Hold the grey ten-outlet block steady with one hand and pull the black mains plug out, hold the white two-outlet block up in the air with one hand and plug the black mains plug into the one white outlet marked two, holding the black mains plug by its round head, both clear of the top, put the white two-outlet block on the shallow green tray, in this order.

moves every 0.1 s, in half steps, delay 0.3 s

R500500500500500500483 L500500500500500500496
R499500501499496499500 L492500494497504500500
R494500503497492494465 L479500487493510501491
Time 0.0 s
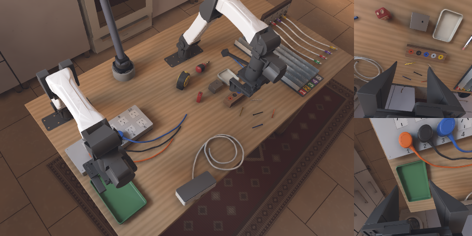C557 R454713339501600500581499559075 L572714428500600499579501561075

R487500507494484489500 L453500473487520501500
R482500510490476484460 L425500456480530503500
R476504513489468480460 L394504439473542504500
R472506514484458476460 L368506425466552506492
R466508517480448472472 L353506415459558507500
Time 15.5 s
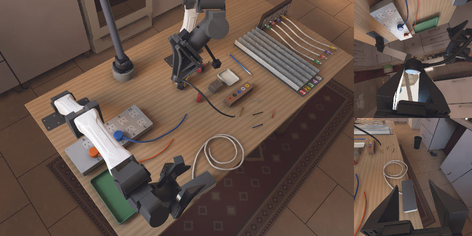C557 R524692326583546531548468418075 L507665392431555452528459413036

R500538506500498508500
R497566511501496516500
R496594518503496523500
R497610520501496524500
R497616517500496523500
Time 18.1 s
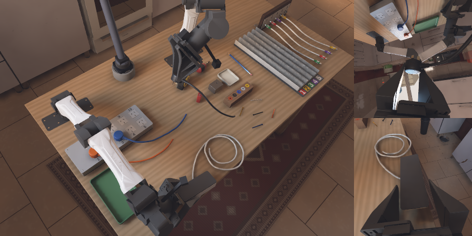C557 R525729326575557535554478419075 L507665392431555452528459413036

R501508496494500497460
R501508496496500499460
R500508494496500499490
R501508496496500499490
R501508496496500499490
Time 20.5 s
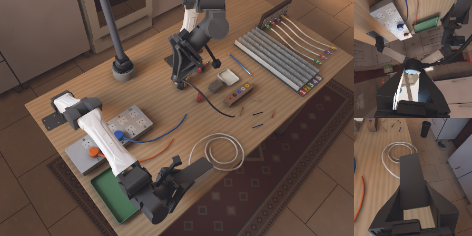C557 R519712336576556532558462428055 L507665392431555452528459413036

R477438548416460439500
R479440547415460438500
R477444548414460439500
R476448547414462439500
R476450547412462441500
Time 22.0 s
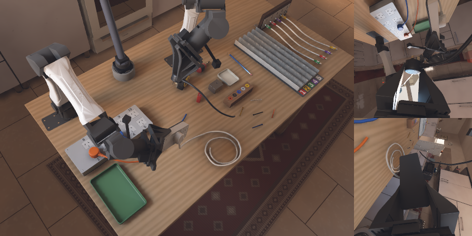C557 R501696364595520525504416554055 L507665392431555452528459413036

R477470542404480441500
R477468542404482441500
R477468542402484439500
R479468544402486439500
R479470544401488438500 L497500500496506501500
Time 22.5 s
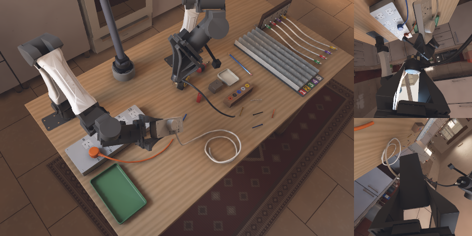C557 R496695372595507529478451585055 L507665392431555452528459413036

R477470542401490438500 L500506500493508501500
R479468538407490441500 L503520503492516503500
R482466533415492444500 L507532504489522503500
R486464525428494451500 L511542503486528503500
R490466518442496459500 L510548501486532503500
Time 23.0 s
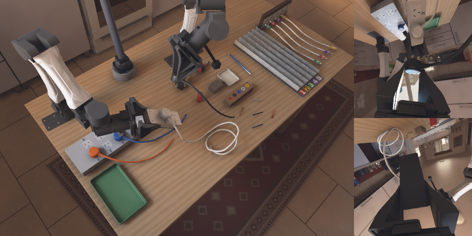C557 R491696381593496536465502593055 L507667393431555453527460412036

L506540500486530503500
L501530501489524503500
L497516503489518503500
hold
hold
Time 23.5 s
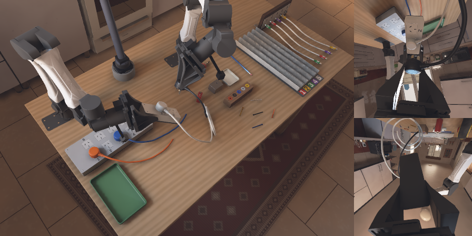C557 R489694385591490540465533588055 L511676393425553460516457411036

hold
R499484501
hold
hold
hold
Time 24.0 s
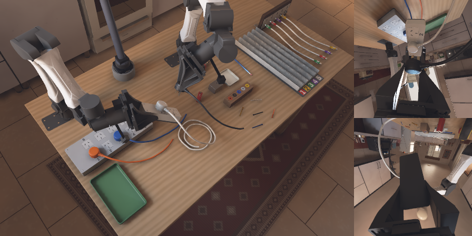C557 R489693385591489540466535587055 L510677393423552462513454412036

hold
hold
hold
hold
hold
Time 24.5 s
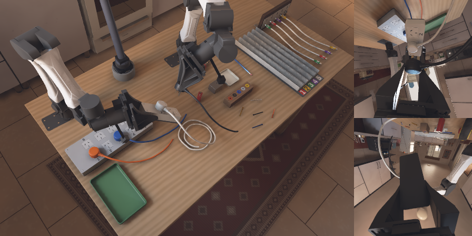C557 R489693385591489540466535587055 L510677393423551462513454412036

hold
hold
hold
hold
hold
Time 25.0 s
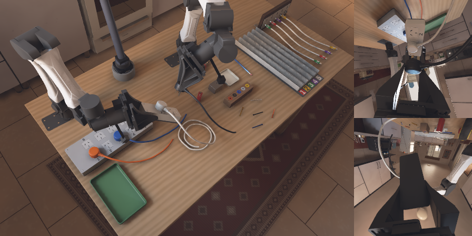C557 R489693385591489540466535587055 L510677393423551462513454412036

hold
hold
hold
hold
hold
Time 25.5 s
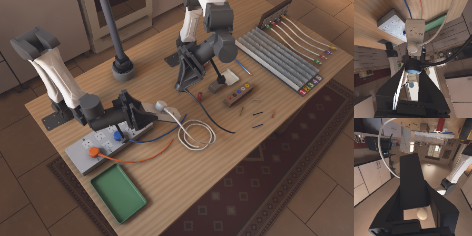C557 R489693385591489540466535587055 L510677393423551462513454412036

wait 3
L496500499
L494506497494502506500
L493522493494500508500
L491538489493500510500
L490544482490500510500
L490546476489500511500
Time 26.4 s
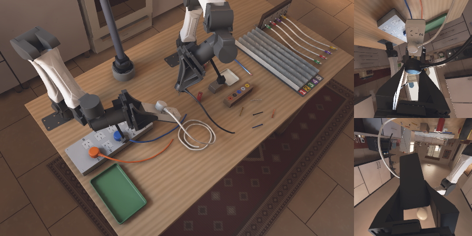C557 R489693385591489540466535587055 L510678393423551463513455412036

L487542473489500509500
L486534469
L487522470490500504500
L490512473490500501500
hold
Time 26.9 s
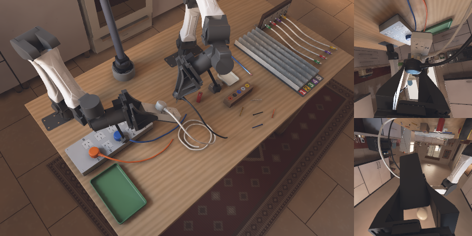C557 R489693385591489540466535587055 L509690393421548463515457411036

hold
L500498489
hold
hold
hold
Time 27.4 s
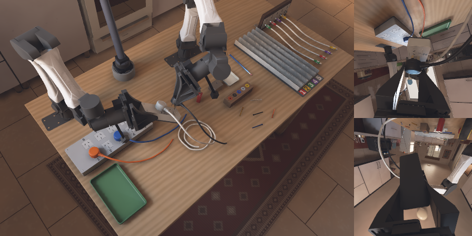C557 R489693385591489540466535587055 L507693390421547461515454413036

R499478504489500489500 L496498496499502501500
R499474507487498487500 L492498497
R499472507 L492498497
R499472507487498487500 L492498497
L494498494497502500500
L496500493
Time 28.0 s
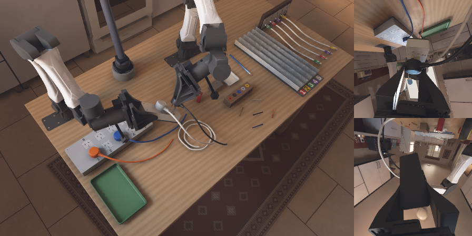C557 R489693385591489541465536587055 L507693390420547462515454412036

L501498493
L506496492
L506492494492502500500
L503490497
L497492500492502500500
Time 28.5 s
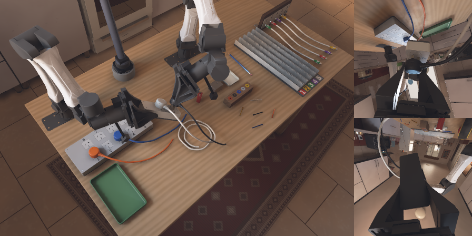C557 R489692386590488541465537586055 L507693390420547462515454412036

L493494501496500499500
L492496494
L494498489
L500498489497500500500
L504496490
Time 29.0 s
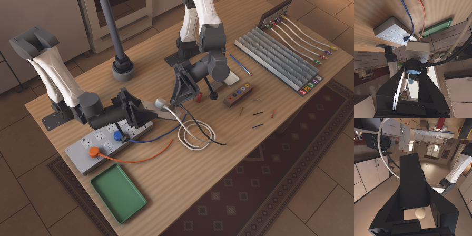C557 R489692386590488542465538586055 L507693390420547462514453413036

L506494492494502503500
hold
L496494496
L493494496496502501500
L492494497
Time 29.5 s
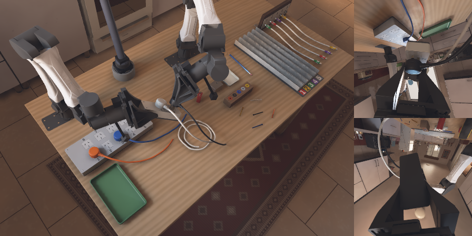C557 R489691386590488541466538586055 L507693389421547462515454413036

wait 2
R499480501490500490500 L497498494496498499500
R500478503 L497500494496496496500
R500476503489498489500 L499506493
R500472503487498487500 L500508492499496496500
R500468503486498486500 L501510490
R499466504484498484500 L501510490500498497500
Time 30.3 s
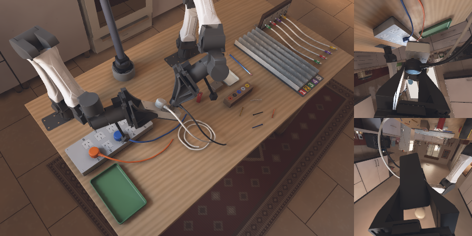C557 R489691386590488541466538586055 L506694390421547461515453413036

hold
R500466506
hold
hold
L504504493501504501500
R500468503 L504502493503508506500
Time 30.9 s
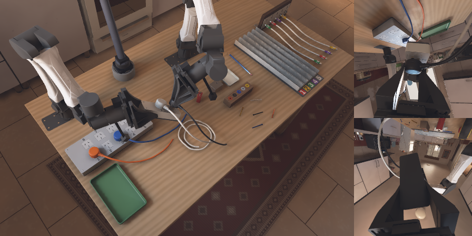C557 R489691386590488541466537586055 L506695389421548461515454413036

R500474500487500487500 L503500494504510507500
R500480500490500490500 L500498500504510507500
R501484499491500492500 L497498503
R501486496493502493500 L496496504500506506500
L494496503499504504500
hold
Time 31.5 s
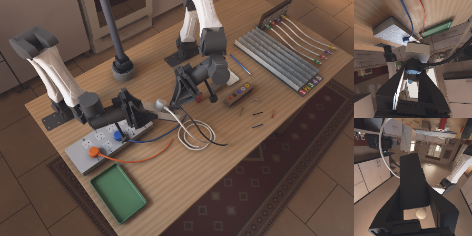C557 R489691385591488540467537587055 L507694388419546464514456411036

hold
L494496503499504504510
hold
hold
hold
L497496503499502501500
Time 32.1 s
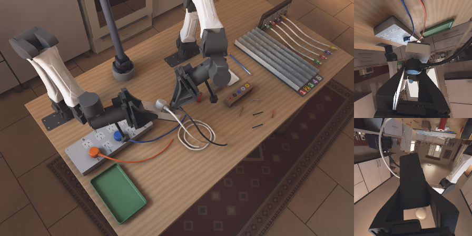C557 R489692385591488539467537587055 L507694388418546465514456411046

L510488507493498501500
R501484499496500493500 L524480513486494500512
R500480500500502492500 L534474517475484497500
R499474501506502492500 L537472514465474496525
R499470501510504493500 L528474511456466496500
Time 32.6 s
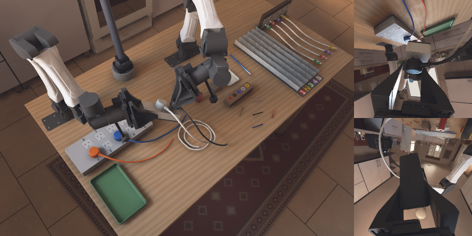C557 R489692385591488539467537587055 L508694389418545464515456412050

R499468499514508491500 L524474501449460494500
R499468496520510494500 L524470493445456493500
R499470493524512496500 L525464489441454492500
R499470493527514496500 L524458487438452492500
R499472493528514497500 L520458489438452492500
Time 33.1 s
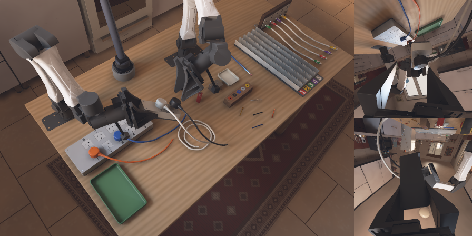C557 R489691386592486538467529590055 L511694398427539444526441424075

R499472493528514497500 L514462486438450492500
R500472492528514497500 L510464482438450492500
R500474492528514497500 L507468479436448490500
R500476492530514499500 L506470477435448489500
R500476492527514499500 L508468477432446489500
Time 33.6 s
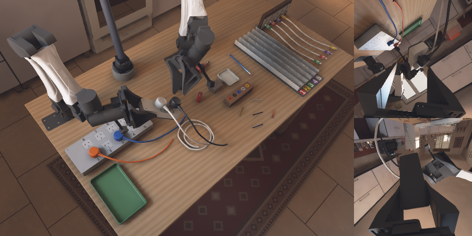C557 R488689386594483531471514595055 L511694400442526423536423447075

R500478492523512497500 L513462482432446492500
R500482492517510497500 L520452486439454493500
L525438491448462496500
hold
L521444499469482500500
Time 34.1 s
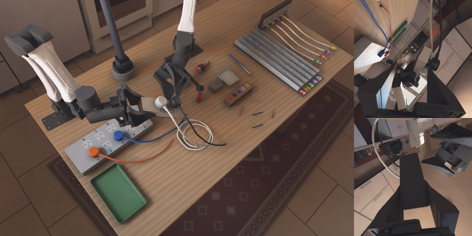C557 R488687385596481522477497597055 L506701398464507407537409479075

R500484494
hold
hold
hold
L503488494493496499500
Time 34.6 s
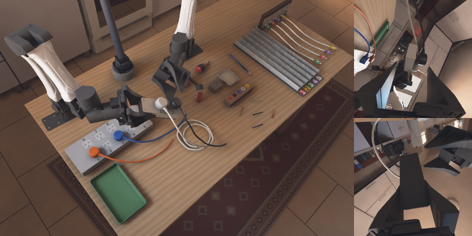C557 R488687385596481520478494597055 L509694397474491404538407498075

L503488489493496499500
L503484480490496499500
L504476473487496499500
L504474470487496499500
L503474469489496500500
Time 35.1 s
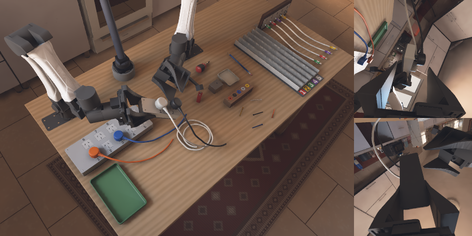C557 R488687385596481520478494597055 L509694396475490404538407500075

L501476470492498500500
L497484469496500499500
L494486466
L491488463
L491490466
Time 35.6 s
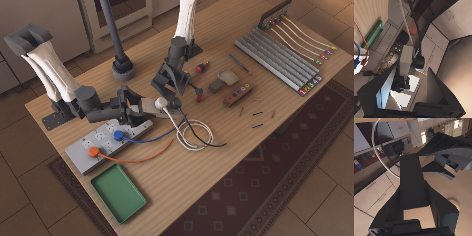C557 R488687385596481520479494597055 L509692390476487404538407504075

L491492472
L494492483497500500500
L496492490496500499462
L497500497496498499500
L496500501
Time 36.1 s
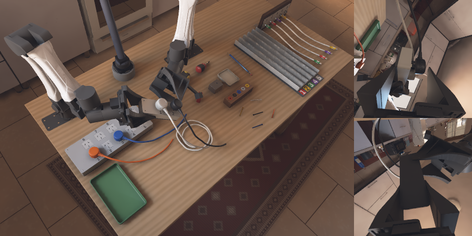C557 R489687384596481518480494598055 L508691385476487404538407503075

L499496501
hold
hold
hold
hold
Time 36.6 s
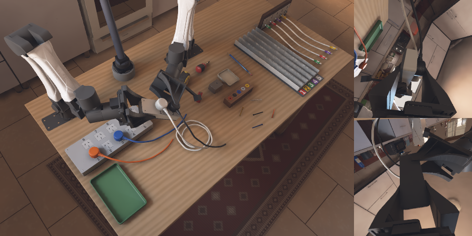C557 R488686384596481518480494598055 L506693384475488404537407502051

hold
hold
hold
hold
hold
hold
hold
hold
hold
hold
hold
hold
hold
hold
hold
L506488500496496501500
hold
hold
hold
L506490500
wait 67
R499486504499498496520
hold
hold
hold
R496492501
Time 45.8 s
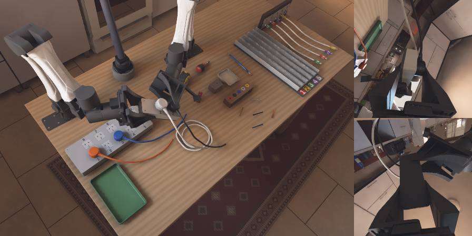C557 R488686384596481519480494598066 L506693384476488404537407503051

R482488501500498500500
R466484500501496501500
R452488500507496507500 L503476503493496499500
R448500499517496514500 L501472504494494494500
R446510497534496525500 L497470506496492487500
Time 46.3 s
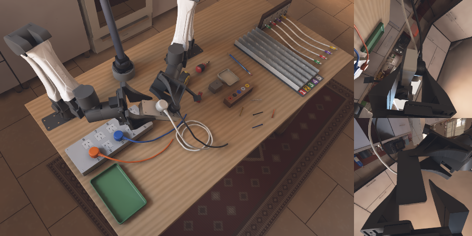C557 R486683383596479518481496598075 L506694384476489403537407501051

R448520493551498537500 L496470507499488479500
R448528487574500548500 L494474508501484470500
R448540485592504558500 L494480511507480462500
R456560479610512565500 L496486516511476455500
R465574479625520570500 L496490518514472446500
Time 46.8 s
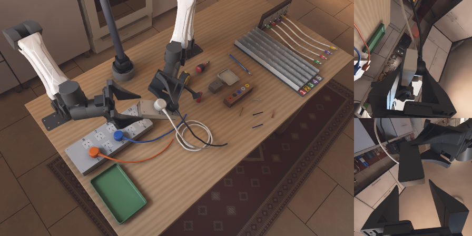C557 R477680380598485514484484597075 L505693385478493403531405500051

R476580485636526573500 L497492520517470441500
R482578490643534575500 L499496518520468438500
R483574494644542579500 L501500518522466435500
R483568500643548580500 L501504518522466435500
R484566501640554583500 L503504520522466435500
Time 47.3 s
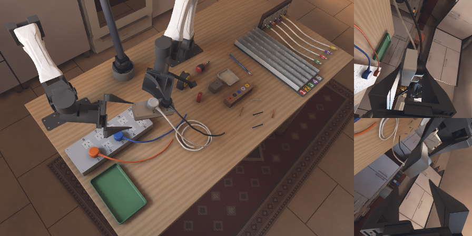C557 R472685373599511504504437577075 L500692388486505401509401494051

R484566507635560583500 L503504520522466435500
R490558513630564585500 L506500520521468439500
R496548518622568585500 L507496518518470445500
R501540524613568585500 L510494518515472450500
R506534528603568583500 L509492517513474456500
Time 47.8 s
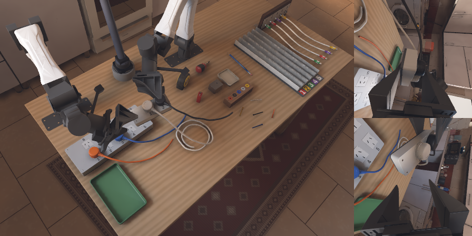C557 R473694370584554504554416503075 L496694391507522403474406477051

R506528531592566580500 L510492516510478462500
R507518533579562576500 L510490513506482469500
R507510535568554568500 L513488510503486477500
R507502533555546558500
R501502527541536547500
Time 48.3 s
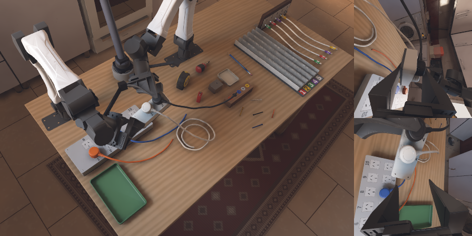C557 R477698373561578517573454449075 L495694393521528406458416466051

R496502518528526534500 L508486503
R492504511
R493504507510512516500
R494504503
hold
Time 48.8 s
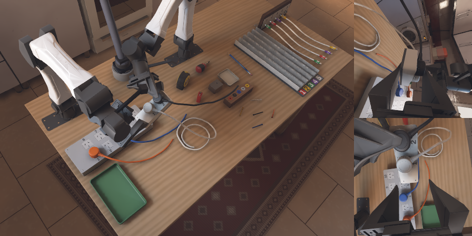C557 R480697377543586528567490427075 L495695394526529408454420462051

hold
hold
hold
hold
hold
hold
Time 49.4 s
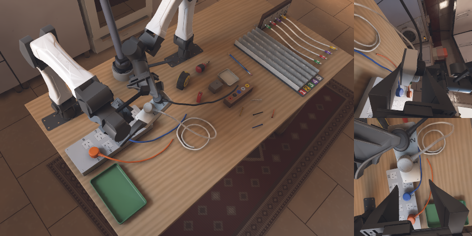C557 R479697378540587529565495424075 L495695394526529408454420462051

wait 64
R500504503503502500500
R504510507506504497500
R504522510508506497500
R507530513508508497500
R510536513508508497500
R516540513507508496500
R521542510506506497500
R525544508503506497500
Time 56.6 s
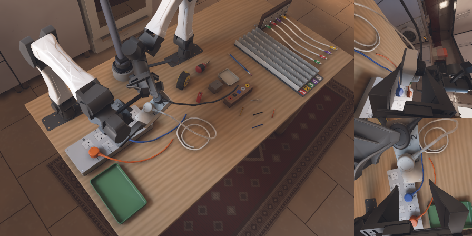C557 R478701380540586532564499423075 L495695394526529408454420462051

R527538507
R524532504500504497500
hold
hold
R510504496
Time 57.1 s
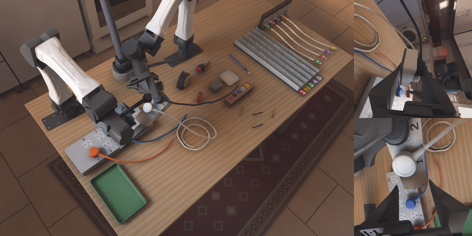C557 R480709383539586534562502422075 L495695394526529408454420462051

hold
hold
R504502499500502500460
R504502499500502500460
R501502499501502501460
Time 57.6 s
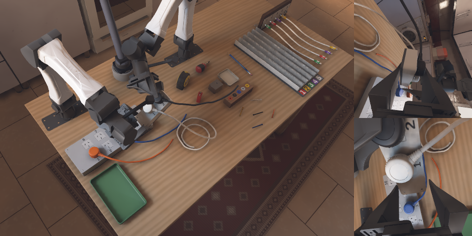C557 R482712383541585533562501421075 L495695394526529408454420462051

R503502497500502500490
R503502497500502500490
R501502499500502500490
hold
hold
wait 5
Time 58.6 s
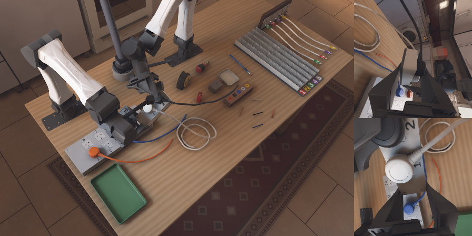C557 R482712383541585533562501421055 L495695394526529408453420462051

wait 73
L506486500496494499520
hold
L503488500496496499500
hold
R506494503
L503492506497498500500
L503490511497498503500
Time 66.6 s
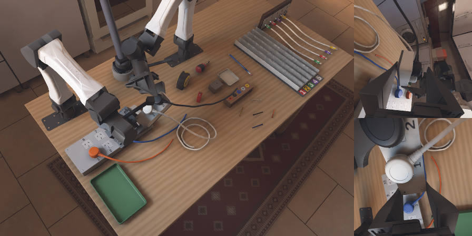C557 R482713383539586531561501421055 L496694394528528408454420462071

L503486523496498504500
L499484535
R506492497501498496500 L499484550
R504490484499496496500 L500482562
R508484460490492493500 L513478566
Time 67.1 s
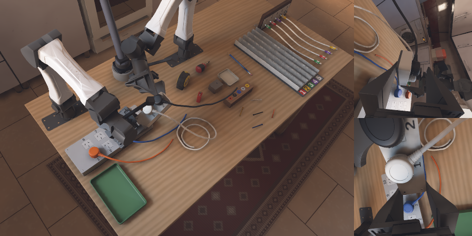C557 R481713383539586531561501421055 L496692395527527407454419463071

R510478434482488487500 L530476566
R510472411473478482500 L544478558503494497500
R507470394465466479500 L550484547506496494500
R500474384456456479500 L548490534507498493500
R488480381448446482500 L538496524
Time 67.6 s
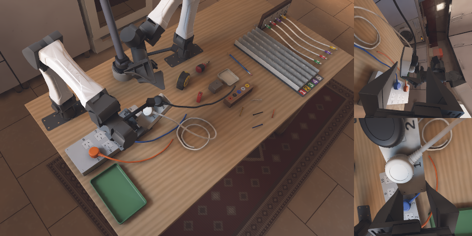C557 R482711376540587528562497422055 L495688405525525407456417466071

R474490384443440489500 L524500515
R462498388439434496500 L510504507
R454506393439430504500 L503506503
R450514400439426510500
R450520408441422517500
